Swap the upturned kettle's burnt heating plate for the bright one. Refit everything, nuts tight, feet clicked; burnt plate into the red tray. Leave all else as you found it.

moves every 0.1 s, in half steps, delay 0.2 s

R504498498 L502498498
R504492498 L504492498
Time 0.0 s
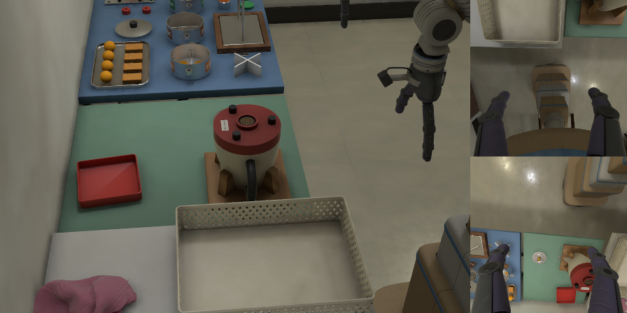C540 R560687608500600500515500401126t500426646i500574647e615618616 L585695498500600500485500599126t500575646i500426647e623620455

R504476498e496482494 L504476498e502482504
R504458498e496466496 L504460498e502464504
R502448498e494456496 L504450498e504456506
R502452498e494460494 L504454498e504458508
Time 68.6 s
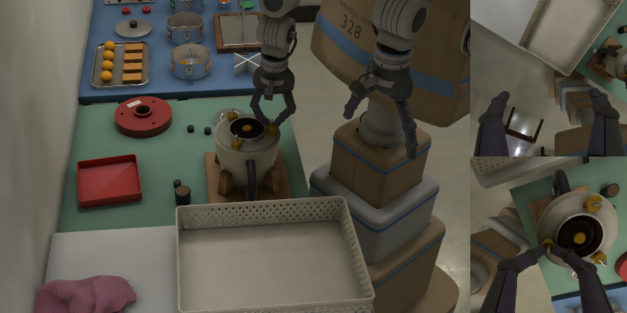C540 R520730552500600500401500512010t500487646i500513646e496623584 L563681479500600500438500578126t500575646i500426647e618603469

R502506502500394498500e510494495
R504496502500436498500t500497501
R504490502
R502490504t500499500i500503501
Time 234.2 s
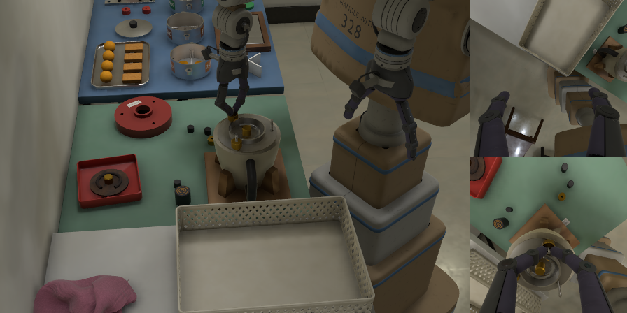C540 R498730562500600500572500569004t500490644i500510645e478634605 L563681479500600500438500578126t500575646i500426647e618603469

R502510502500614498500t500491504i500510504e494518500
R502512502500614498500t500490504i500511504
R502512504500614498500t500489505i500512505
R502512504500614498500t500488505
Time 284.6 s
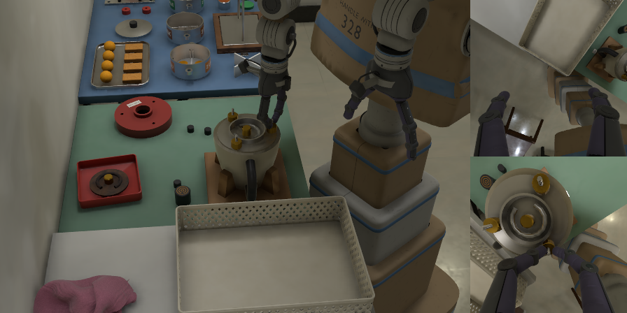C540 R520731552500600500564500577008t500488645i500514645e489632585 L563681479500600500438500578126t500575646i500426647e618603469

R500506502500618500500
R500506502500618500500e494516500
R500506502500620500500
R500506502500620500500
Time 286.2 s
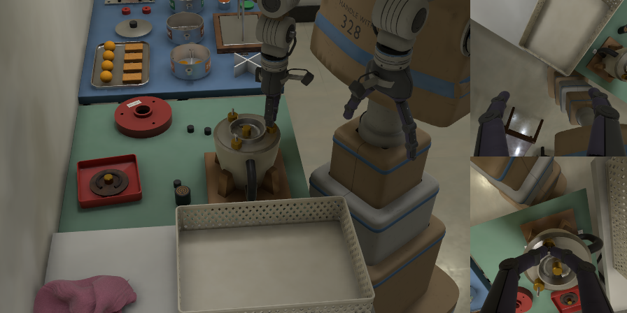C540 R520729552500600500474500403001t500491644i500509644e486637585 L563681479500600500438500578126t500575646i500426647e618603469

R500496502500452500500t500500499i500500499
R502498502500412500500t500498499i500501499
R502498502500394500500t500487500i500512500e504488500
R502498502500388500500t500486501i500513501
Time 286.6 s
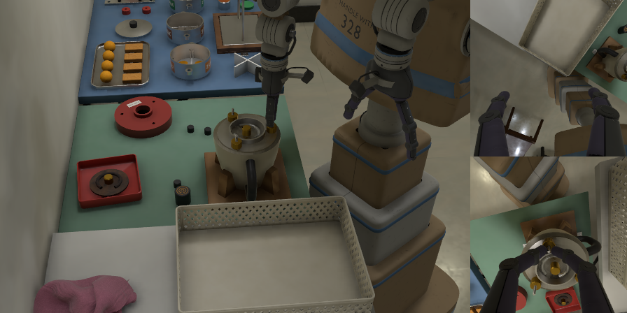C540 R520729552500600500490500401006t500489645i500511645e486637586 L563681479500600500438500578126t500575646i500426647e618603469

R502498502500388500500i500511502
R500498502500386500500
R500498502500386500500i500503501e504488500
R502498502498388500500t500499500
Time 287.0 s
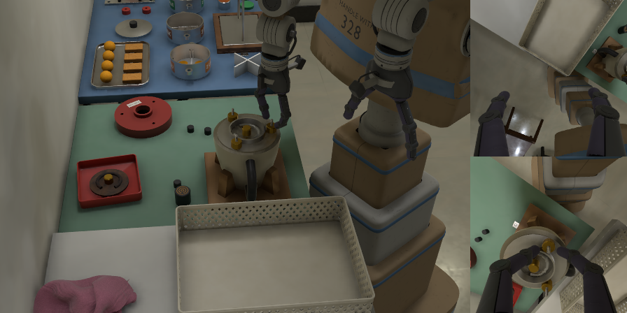C540 R521729551500600500565500424029t500476646i500522646e487634585 L563681479500600500438500578126t500575646i500426647e618603469

R502498502498388500500
R500498502500388500500e506488498
R500498502500388500500
R502496502500386500500
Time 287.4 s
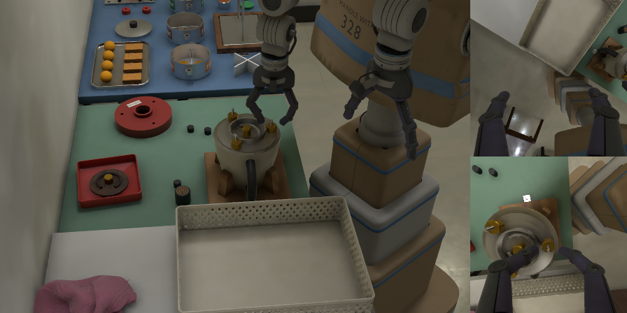C540 R521729551500600500600500500033t500475646i500525647e488632586 L563681479500600500438500578126t500575646i500426647e618603469

R502498502500386500500
R502498502500388500500e508488498
R500498502498388500500
R500498504498388500500
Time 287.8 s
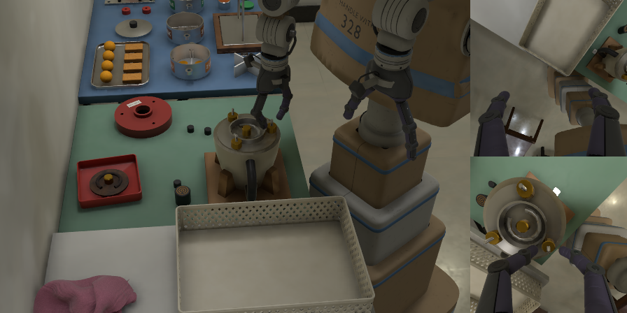C540 R520729551500600500566499575033t500475646i500525647e490630585 L563681479500600500438500578126t500575646i500426647e618603469

R502498502500388500500
R502498502500396500500e508488496
R500504502500434500500
R500512502498476500500
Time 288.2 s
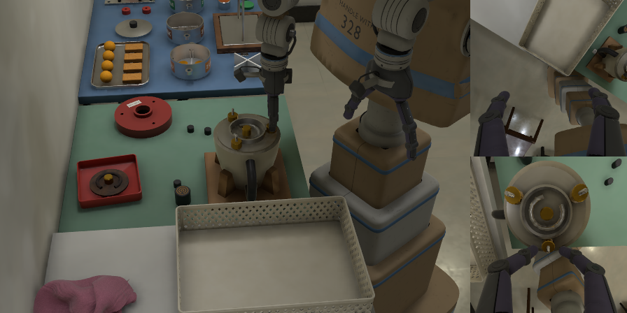C540 R520729552500600500488500599033t500475646i500525647e491628585 L563681479500600500438500578126t500575646i500426647e618603469

R502516502
R502514502500500500500
R500508502
hold
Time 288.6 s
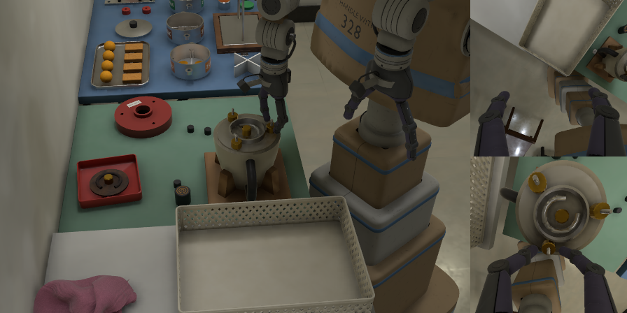C540 R520732551501600500460500591033t500475646i500525647e491628584 L563681478500600500438500578126t500575646i500426647e618603469

R502498502
hold
Rt500504500i500495500
hold
R500500502t500504500i500495500
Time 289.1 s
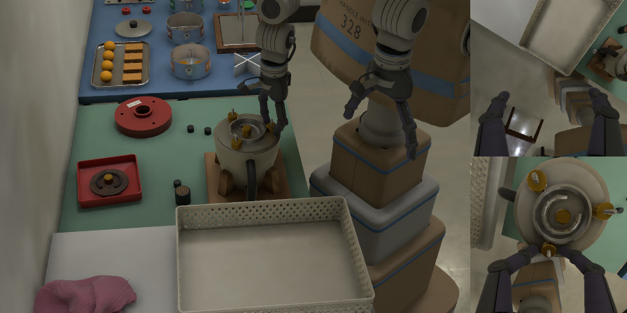C540 R520733551500600500460500591033t500475646i500525647e491629583 L563681479500600500438500578126t500575646i500426647e618603469

Rt500504500i500494500
Rt500504500i500495500
Rt500504501i500499500
Rt500503499i500493498
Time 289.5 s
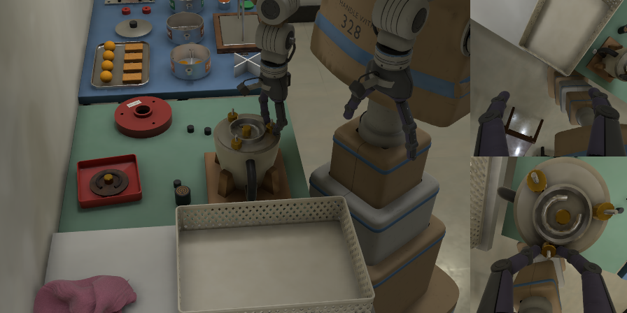C540 R520733551500600500460500591024t500479646i500520647e491630583 L563681479500600500438500578126t500575646i500426647e618603469

R502498502t500512495i500480492
R502498502500502500500t500520490i500468484
R502498502500518500500t500522489i500465481
R502498502500536502500t500522489i500465481
R502496502500544502500
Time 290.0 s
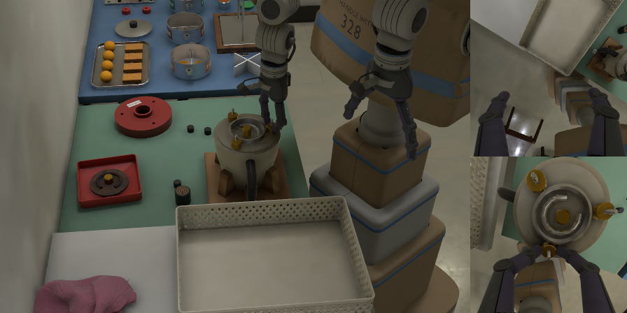C540 R520733551500600500460500592018t500482646i500517647e491630583 L563681479500600500438500578126t500575646i500426647e618603469

R502496502498544500500
R502498502498544500500t500522490
R502496502500542500500
R502496502500532500500
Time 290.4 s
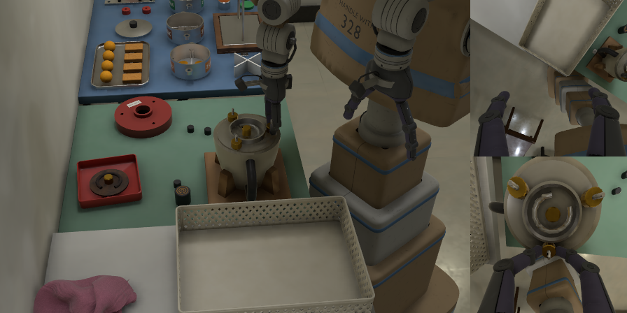C540 R520733551500600500489500599017t500483645i500517646e491631583 L563681478500600500438500578126t500575646i500426647e618603469

R502498502500498500500
hold
hold
hold
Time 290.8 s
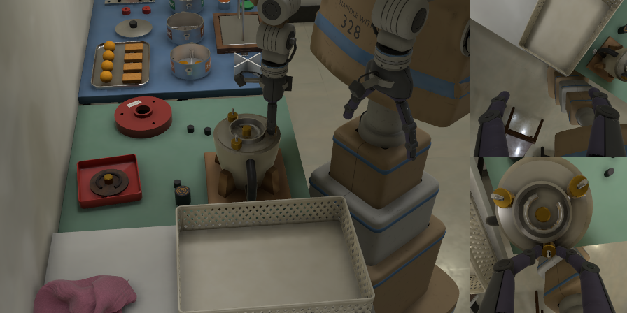C540 R520733551500600500506500600017t500483645i500517646e490632583 L563681479500600500438500578126t500575646i500426647e618603469

hold
R502496502t500520491i500469484
Rt500509497i500485495
R500494502t500499500i500501500
R500490502t500497500i500502500
R502470502t500496500i500504500
R500448504500502500500t500494500i500507500
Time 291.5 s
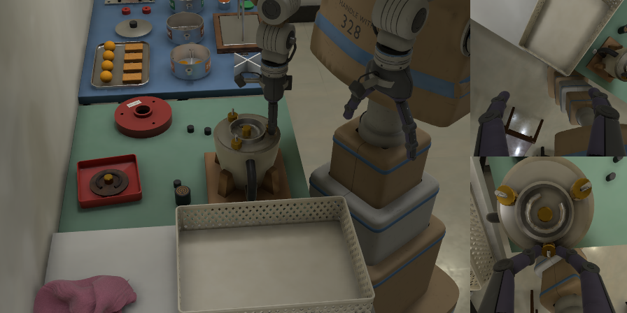C540 R520733551500600500503500600021t500481646i500519647e490631583 L563681479500600500438500578126t500575646i500426647e618603469

R490438507500508500500i500506500
R477442513500516500500
R467464518500524500500
R461486522500532500500
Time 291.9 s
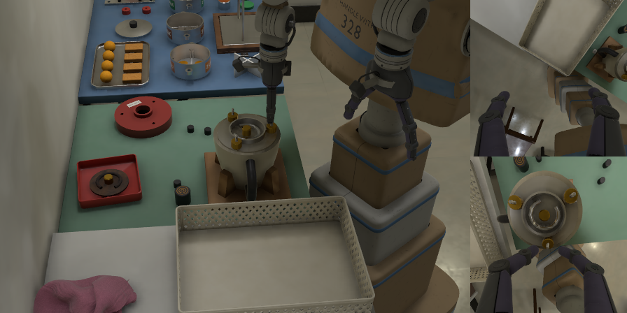C540 R519722552500600500508500600033t500475646i500525647e490625588 L563681479500600500438500578126t500575646i500426647e618603469

R457496524500536500500
R455498526500536500500e482502537
R455498526500534500500
R457498524500534500500
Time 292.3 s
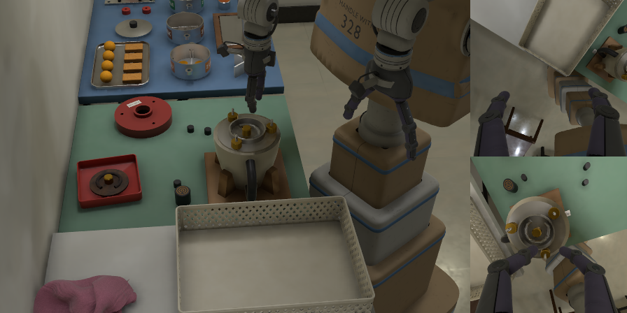C540 R510719557500600500532500595034t500475646i500525647e486623597 L563681479500600500437500578126t500575646i500426647e618603469

R459506522500534500500
R465516518500530500500
R477540513500518502500
R490560505
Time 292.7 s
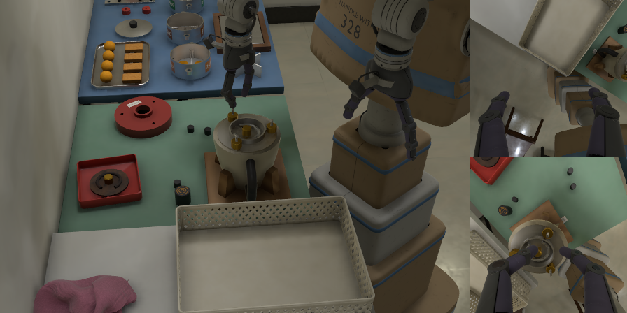C540 R501720561500600499552500585034t500475646i500525647e482624606 L563681479500600500438500578126t500575646i500426647e618603469

R498554502
R502536502500500500500
R502516502
hold
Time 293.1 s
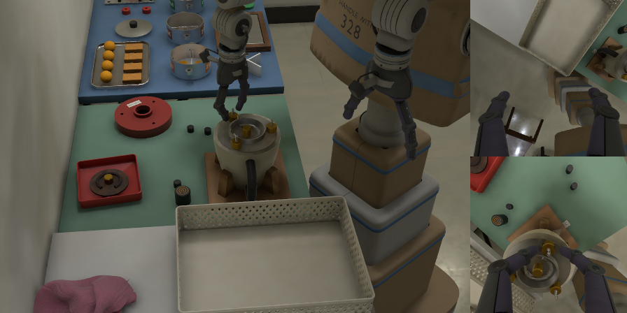C540 R497732562500600500559500581034t500475646i500526647e479632605 L563681479500600500438500578126t500575646i500426647e618603469

hold
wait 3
R504496500
hold
hold
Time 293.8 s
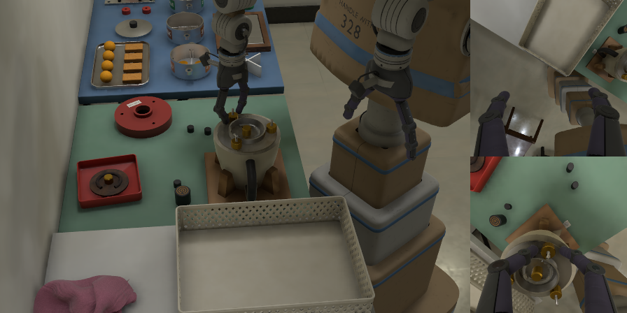C540 R497733562500600500559500581034t500475646i500526647e478634604 L563681479500600500437500578126t500575646i500426647e618603469

hold
Rt500504500i500494500
R500500502
Rt500504500
Rt500504500i500494499
R502498500t500504500i500494500
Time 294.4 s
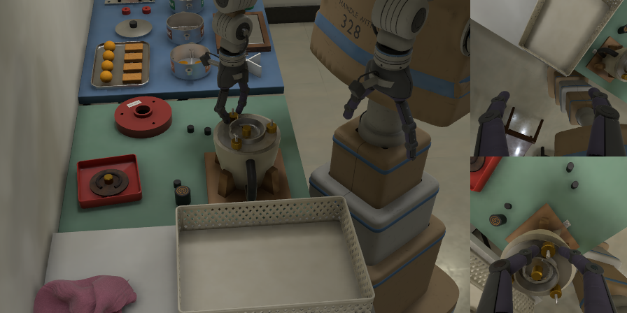C540 R498733562500600500559500581030t500476646i500523647e479634604 L563681479500600500438500578126t500575646i500426647e618603469

Rt500504500
Rt500504498i500492497
R502498502500502500500t500513495i500479491
R502498502500518500500t500521490i500468483
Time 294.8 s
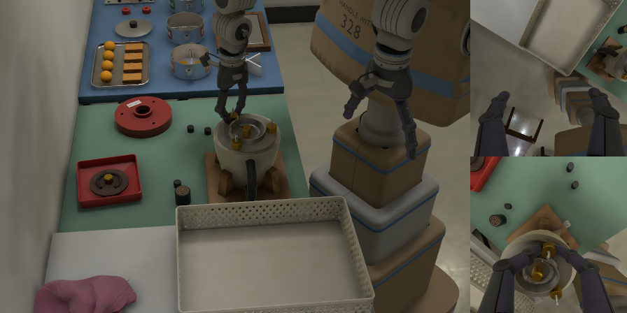C540 R498733562500600500559500581021t500480646i500519648e479634604 L563681479500600500438500578126t500575646i500426647e618603469

R502498500500536500500t500523490i500467482e502498496
R504498500500544500500t500523489i500467482
R502496500500544500500
R502496500500544500500t500522490
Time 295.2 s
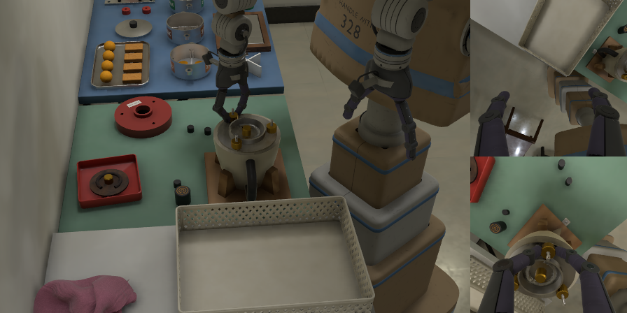C540 R498734562500600500569500572018t500482645i500517646e479634604 L563681479500600500438500578126t500575646i500426647e618603469

R502496502500542500500
R502496502500532502500
R502498502500486500500
R502498500
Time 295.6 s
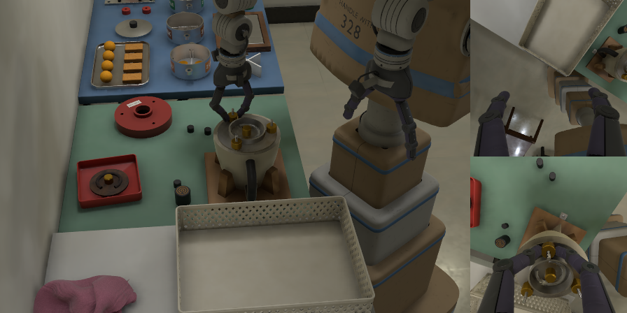C540 R498733562500600500589500547018t500482645i500517646e478635604 L563681479500600500438500578126t500575646i500426647e618603469

hold
hold
hold
hold
hold
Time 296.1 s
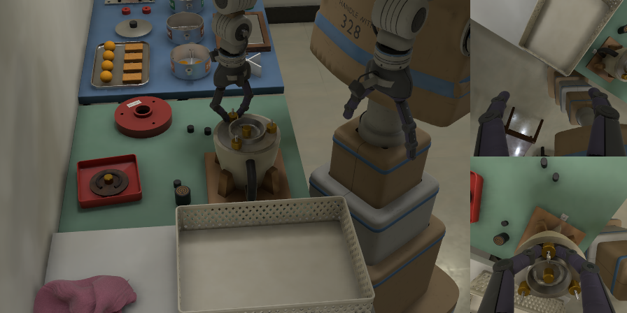C540 R498733562500600500585500552018t500482645i500517646e478635604 L563681479500600500438500578126t500575646i500426647e618603469

Rt500521491i500468484
R502496500t500510496i500484494
Rt500499500i500500501
R502494500t500498500i500502500
R502490500t500496500i500504500
R502468502t500494500i500507499
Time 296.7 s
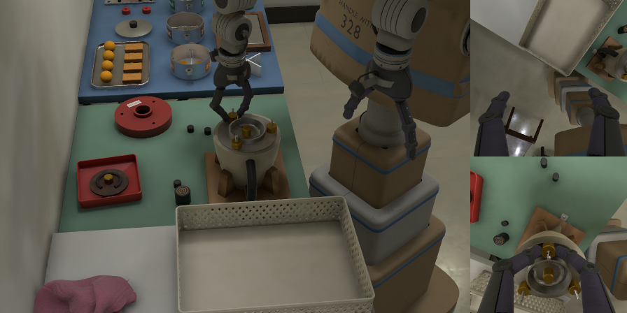C540 R498733562500600500585500552021t500481646i500518647e478635604 L563681479500600500438500578126t500575646i500426647e618603469

R502444500i500507499
R505438488500508500500i500504500
R505444474500518500500
R506466462500528500500
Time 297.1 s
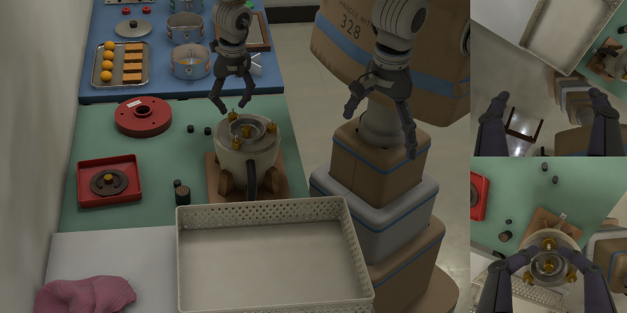C540 R498725562500600500586500551033t500475646i500525646e479631606 L563681479500600500438500578126t500575646i500426647e618603469

R504486458500534500500e518492461
R504494454500536500500
R506496452500538500500
R506498452500538500500
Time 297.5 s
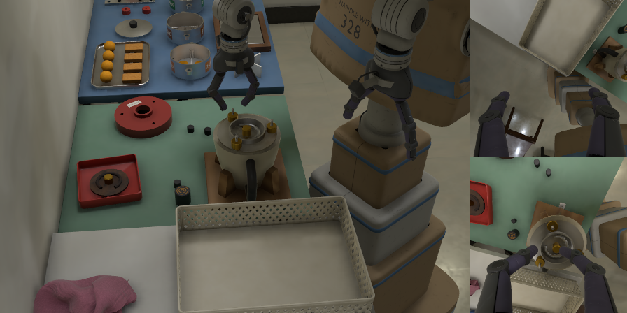C540 R498719553500600500595500531034t500474646i500525647e483626601 L563681479500600500437500578126t500575646i500426647e618603469

R506500452500536500500
R506504456500536502500
R506510464498534502500
R503538476498522500500
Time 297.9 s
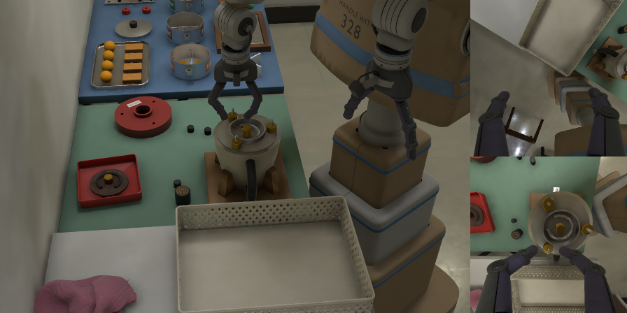C540 R500719543501600500600499507034t500474646i500525647e486628592 L563681479500600500438500578126t500575646i500426647e618603469

R501560486
R500556494
R502540500
R502518502
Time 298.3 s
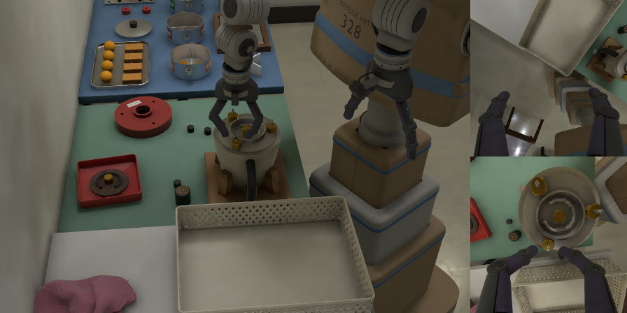C540 R500727537500600500599500490034t500474646i500525647e488635585 L563681479500600500438500578126t500575646i500426647e618603469

R502504504
hold
hold
hold
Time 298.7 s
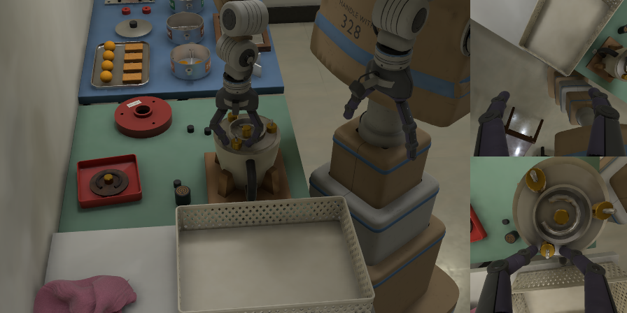C540 R500733537500600500600500490034t500474646i500525647e487639583 L563681479500600500438500578126t500575646i500426647e618603469

hold
hold
R500498504
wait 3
Rt500504500i500495500
R502500502
Ri500495500
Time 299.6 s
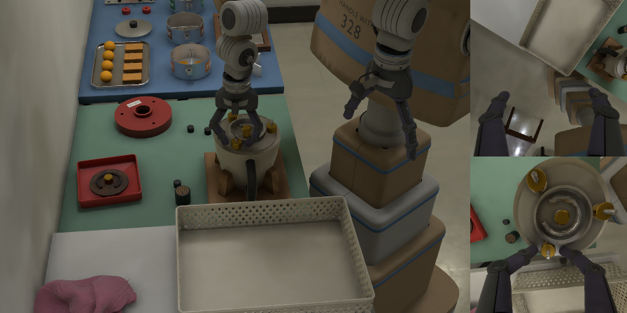C540 R500733537500600500600500490034t500474646i500525647e487639584 L563681479500600500438500578126t500575646i500426647e618603469

Rt500504500i500495500
Rt500504500i500495500
Ri500495500
Rt500499500i500499500
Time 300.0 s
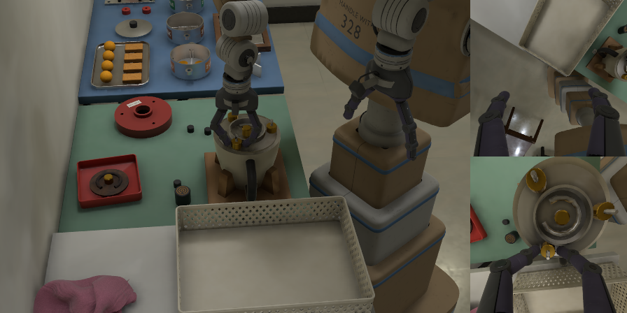C540 R500733537500600500600500490024t500479646i500520647e487639584 L563681479500600500438500578126t500575646i500426647e618603469

R502498502500504500500t500508497i500487495
R500498502500520500500t500517493i500475488
R500498502500534500500t500524489i500467482
R500496502500542500500
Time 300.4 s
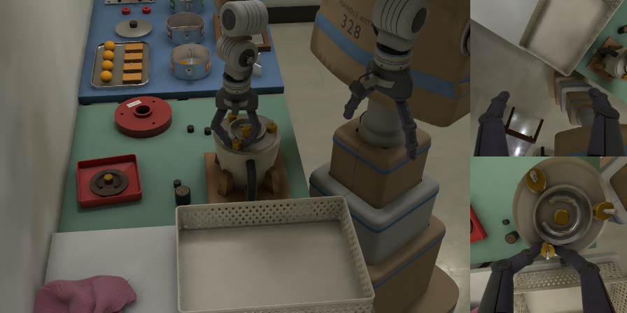C540 R500733537500600500599500489021t500480646i500517647e487639584 L563681479500600500438500578126t500575646i500426647e618603469

R502496502500544500500i500467482e500500500
R502496504500544502500t500522490
R502496504500542502500
R502496506500532500500
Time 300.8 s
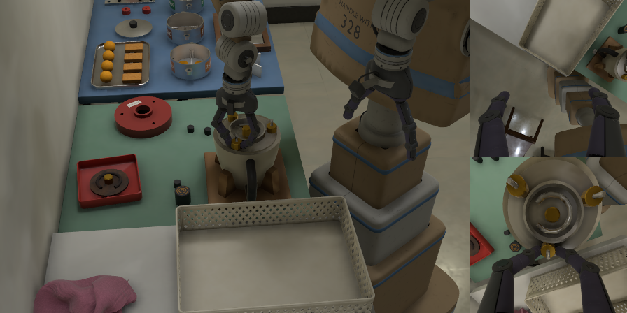C540 R500734537500600500592500461018t500482645i500516646e487640584 L563681478500600500437500578126t500575646i500426647e618603469

R504496506500522500500
R504496506500516500500
R504496506500514498500
R502498502500496500500
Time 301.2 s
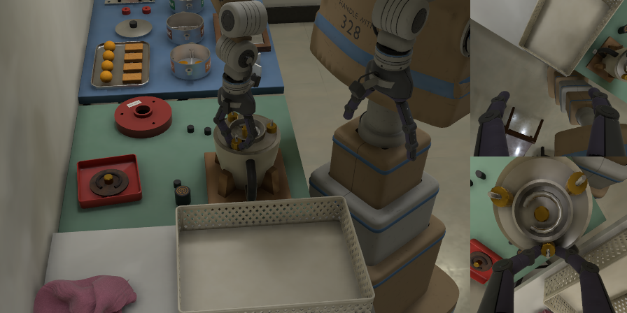C540 R500734536499600500581500441017t500482645i500516646e486641584 L563681478500600500438500578126t500575646i500426647e619603469

hold
hold
hold
hold
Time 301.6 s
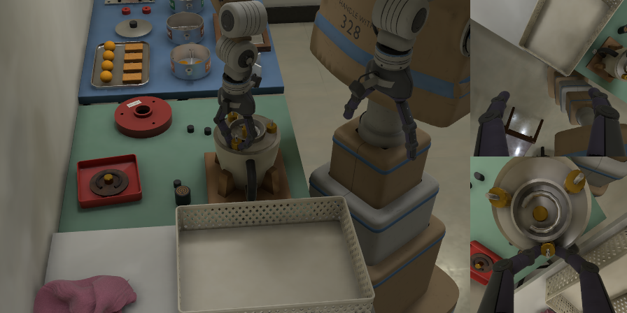C540 R500734536499600499579500439017t500482645i500516646e486641584 L563681479500600500438500578126t500575646i500426647e619603469

R502496504t500515494i500478490
R502494504t500504499i500495498
Rt500498500i500501500
R502490504t500497500i500503500
R502470504t500494500i500507500
R498450502500498500500t500480500i500522500
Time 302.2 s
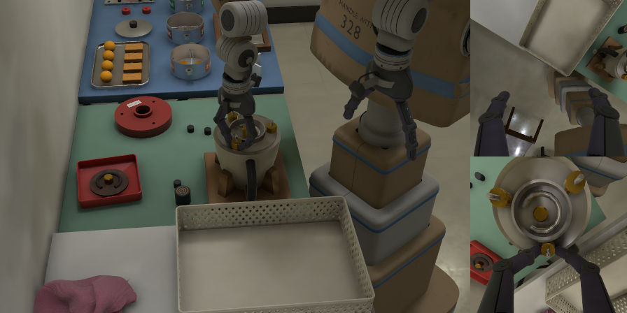C540 R500733536499600500579500439020t500480646i500517646e486641584 L563681478500600500438500578126t500575646i500426647e618603469

R482438499500486500500t500482500i500521500
R462436496500468500500t500488500i500515500e511450513
R436460493500444500500e514462505
R414486490500424500500i500501500e510486495
